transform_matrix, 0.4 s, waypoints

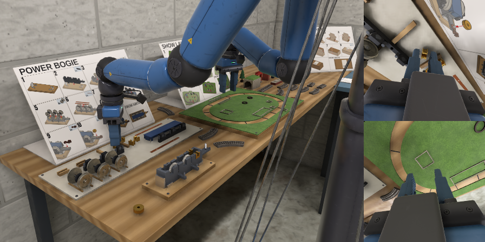R 305 -400 117, 0 0 -100, -64 -77 0, 40. L 556 18 34, 0 0 -100, 42 -91 0, 20. Base. Camera 33 772 460, 34 -86 -37, -93 -37 0
right matrix: 0.767 -0.642 0.000 0.305 -0.642 -0.767 0.000 -0.400 -0.001 0.000 -1.000 0.117; gripper: 0.040
left matrix: 0.906 0.423 -0.001 0.556 0.423 -0.906 -0.001 0.018 -0.001 0.000 -1.000 0.034; gripper: 0.020
base: 0.000 0.000 0.000

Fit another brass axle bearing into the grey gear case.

right matrix: 0.767 -0.642 0.000 0.305 -0.642 -0.767 0.001 -0.400 -0.001 0.000 -1.000 0.117
left matrix: 0.904 0.427 -0.001 0.556 0.427 -0.904 -0.001 0.018 -0.002 0.000 -1.000 0.029; gripper: 0.007
